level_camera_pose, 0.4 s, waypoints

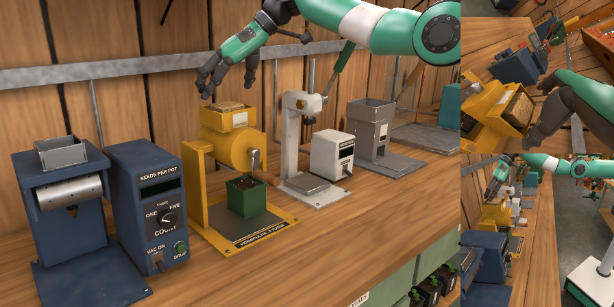R -14 157 909, -31 85 43, -81 0 -59, 119, tips 21 -13 152, 34 130 154, 9 124 155. Camera 539, -1 35 94, 100 3 0
R496539477469585543419500441119t500500500i500500500m500500500

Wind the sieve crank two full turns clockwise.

R497539476t500505501i500497501m500504500
